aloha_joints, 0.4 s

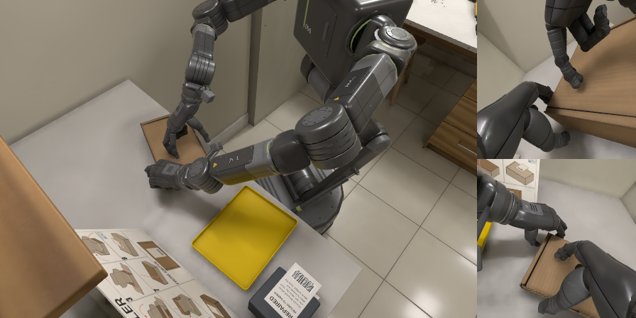R joints 70 7 -76 83 46 -72 75, 503 123 924, -18 30 -94, 98 11 -15, 87, tips 15 -4 125, 24 97 126, 7 100 125, -9 40 66, -22 40 60. L joints 97 38 -135 77 23 11 76, 599 184 870, 19 -20 -96, -68 67 -28, 51, tips 15 -14 124, 24 -80 126, 6 -80 125, -10 -40 66, -22 -39 60. Torso joints 320. Base. Camera 572 712 1664, -20 -55 -81, -94 33 1
[1.698, 0.657, -2.359, 1.345, 0.397, 0.190, 1.335, 0.53, 0.015, -0.014, 0.124, 0.024, -0.080, 0.126, 0.006, -0.080, 0.125, -0.010, -0.040, 0.066, -0.022, -0.039, 0.060, 1.216, 0.116, -1.322, 1.451, 0.808, -1.265, 1.310, 0.90, 0.015, -0.004, 0.125, 0.024, 0.097, 0.126, 0.007, 0.100, 0.125, -0.009, 0.040, 0.066, -0.022, 0.040, 0.060, 0.320, 0.000, 0.000, 0.000]

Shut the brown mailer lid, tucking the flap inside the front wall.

[1.819, 0.682, -2.446, 1.375, 0.394, 0.238, 1.389, 0.34, 0.015, -0.026, 0.124, 0.024, -0.079, 0.125, 0.006, -0.067, 0.125, -0.010, -0.039, 0.067, -0.021, -0.039, 0.060, 1.269, 0.160, -1.309, 1.498, 0.889, -1.284, 1.252, 0.81, 0.015, -0.001, 0.125, 0.024, 0.093, 0.126, 0.006, 0.093, 0.126, -0.010, 0.040, 0.066, -0.022, 0.040, 0.060, 0.319, 0.000, 0.000, 0.000]
